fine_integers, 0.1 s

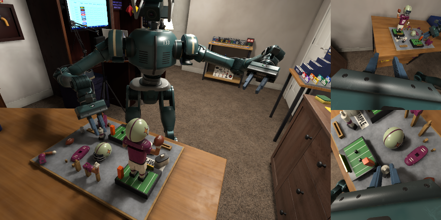R 511 -255 855, 46 34 -82, 60 -80 1, 21. L 534 347 1062, 51 -67 -54, -79 -61 -1, 40. Base. Camera 1091 -107 1306, -84 17 -51, 15 99 7
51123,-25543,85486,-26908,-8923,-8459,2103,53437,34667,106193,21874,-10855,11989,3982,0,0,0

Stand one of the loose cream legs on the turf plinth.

51123,-25542,85887,-26915,-8921,-8457,33,53439,34668,106192,21875,-10855,11990,3983,0,1,0
